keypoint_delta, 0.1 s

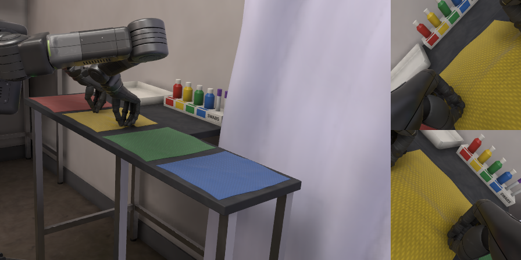R -213 431 1506, 2 100 1, 60 -2 80, 0, tips 14 36 123, 20 47 124, 4 46 124, -13 47 122, -28 49 109. L -333 432 1654, 2 100 1, -88 2 -48, 0, tips 15 -39 122, 22 -44 124, 6 -44 123, -12 -46 121, -28 -49 109. Base. Camera 445, 2 28 96, 100 -7 0

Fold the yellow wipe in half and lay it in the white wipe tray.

R501500500499500499499500499t504528488i498484492m500493498r500500500l500501500 L501500500498500500498500500t503477490i497514493m499505497r500500500l501500500 B500500500
